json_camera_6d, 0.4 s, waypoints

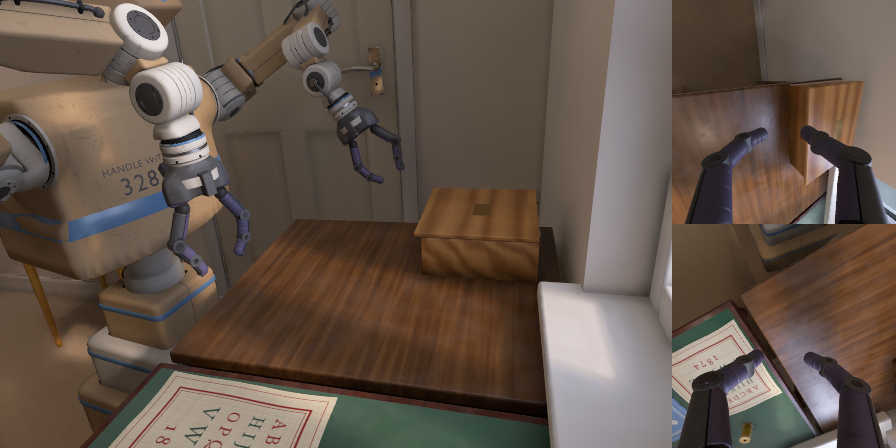R -168 46 717, 18 89 41, 71 -41 57, 46, tips 0 -31 146, 0 31 146. L 111 -113 1055, 60 79 15, 74 -47 -49, 37, tips 0 27 146, 0 -27 147. Base. Camera 457, -10 -91 -39
{"right": {"position": [-0.168, 0.046, 0.717], "rotation": [-0.676, -0.188, 0.712, 0.713, -0.410, 0.569], "gripper": 0.046, "thumb": [0.000, -0.031, 0.146], "index": [0.000, 0.031, 0.146]}, "left": {"position": [0.111, -0.113, 1.055], "rotation": [0.316, -0.398, 0.861, 0.739, -0.466, -0.486], "gripper": 0.037, "thumb": [0.000, 0.027, 0.146], "index": [0.000, -0.027, 0.147]}, "base": [0.000, 0.000, 0.000]}

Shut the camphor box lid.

{"right": {"position": [-0.167, 0.047, 0.717], "rotation": [-0.677, -0.186, 0.712, 0.711, -0.417, 0.566], "gripper": 0.046, "thumb": [0.000, -0.031, 0.146], "index": [0.000, 0.031, 0.146]}, "left": {"position": [0.110, -0.114, 1.055], "rotation": [0.314, -0.401, 0.861, 0.747, -0.456, -0.484], "gripper": 0.037, "thumb": [0.000, 0.026, 0.146], "index": [0.000, -0.025, 0.146]}, "base": [0.000, 0.000, 0.000]}
